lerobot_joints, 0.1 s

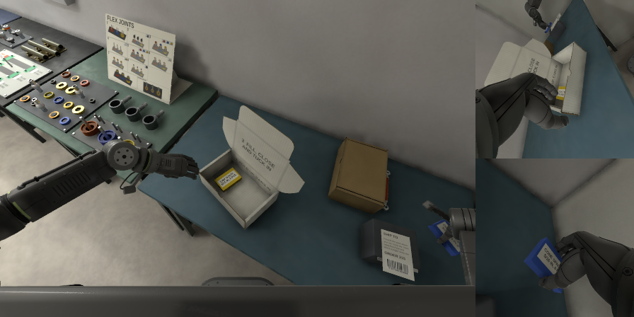R joints -25 32 32 100 2 -74 50, 274 -609 80, -17 -11 -98, 37 -93 4, 51, tips 13 6 105, 18 69 105, 3 70 105, -10 69 102, -23 66 92. L joints 31 57 -55 107 89 -45 -69, 442 162 132, 27 -11 -96, 4 99 -10, 44, tips 13 -11 104, 18 -67 105, 3 -67 105, -10 -68 102, -23 -69 92. Torso joints 845. Base. Head 0 56. Camera 125 -2 703, 56 0 -83, 0 -100 0
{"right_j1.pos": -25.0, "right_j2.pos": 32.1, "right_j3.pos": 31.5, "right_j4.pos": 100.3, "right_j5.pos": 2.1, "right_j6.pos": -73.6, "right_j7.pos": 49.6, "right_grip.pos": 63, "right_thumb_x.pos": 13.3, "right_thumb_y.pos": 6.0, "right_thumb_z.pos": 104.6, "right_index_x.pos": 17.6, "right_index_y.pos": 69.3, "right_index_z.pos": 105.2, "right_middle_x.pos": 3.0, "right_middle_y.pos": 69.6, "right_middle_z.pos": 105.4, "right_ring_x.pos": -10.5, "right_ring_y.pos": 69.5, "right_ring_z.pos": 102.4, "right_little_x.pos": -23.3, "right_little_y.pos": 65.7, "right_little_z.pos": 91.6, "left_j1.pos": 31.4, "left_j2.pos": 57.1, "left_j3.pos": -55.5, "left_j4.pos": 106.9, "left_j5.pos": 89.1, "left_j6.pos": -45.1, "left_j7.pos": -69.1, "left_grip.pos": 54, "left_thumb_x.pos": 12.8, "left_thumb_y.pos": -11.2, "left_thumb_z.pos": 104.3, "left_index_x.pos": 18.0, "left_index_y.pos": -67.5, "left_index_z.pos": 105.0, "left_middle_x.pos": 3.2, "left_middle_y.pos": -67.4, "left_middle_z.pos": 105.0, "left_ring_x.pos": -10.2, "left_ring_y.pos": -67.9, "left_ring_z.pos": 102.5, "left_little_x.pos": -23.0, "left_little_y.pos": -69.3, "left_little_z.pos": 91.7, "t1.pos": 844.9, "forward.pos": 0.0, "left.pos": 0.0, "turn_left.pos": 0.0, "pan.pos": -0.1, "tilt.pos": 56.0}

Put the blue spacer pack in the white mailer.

{"right_j1.pos": -35.3, "right_j2.pos": 26.0, "right_j3.pos": 36.3, "right_j4.pos": 113.1, "right_j5.pos": 4.5, "right_j6.pos": -64.6, "right_j7.pos": 48.6, "right_grip.pos": 45, "right_thumb_x.pos": 13.2, "right_thumb_y.pos": 21.4, "right_thumb_z.pos": 103.6, "right_index_x.pos": 17.5, "right_index_y.pos": 60.4, "right_index_z.pos": 104.4, "right_middle_x.pos": 3.1, "right_middle_y.pos": 65.5, "right_middle_z.pos": 104.6, "right_ring_x.pos": -10.4, "right_ring_y.pos": 67.2, "right_ring_z.pos": 102.3, "right_little_x.pos": -22.9, "right_little_y.pos": 65.9, "right_little_z.pos": 91.7, "left_j1.pos": 31.4, "left_j2.pos": 57.0, "left_j3.pos": -55.5, "left_j4.pos": 106.9, "left_j5.pos": 89.1, "left_j6.pos": -45.1, "left_j7.pos": -69.2, "left_grip.pos": 54, "left_thumb_x.pos": 13.5, "left_thumb_y.pos": -10.8, "left_thumb_z.pos": 104.3, "left_index_x.pos": 18.1, "left_index_y.pos": -67.5, "left_index_z.pos": 104.9, "left_middle_x.pos": 3.2, "left_middle_y.pos": -67.4, "left_middle_z.pos": 105.0, "left_ring_x.pos": -10.1, "left_ring_y.pos": -68.1, "left_ring_z.pos": 102.5, "left_little_x.pos": -22.9, "left_little_y.pos": -69.5, "left_little_z.pos": 91.7, "t1.pos": 844.9, "forward.pos": 0.1, "left.pos": 0.2, "turn_left.pos": 0.0, "pan.pos": -0.1, "tilt.pos": 56.0}
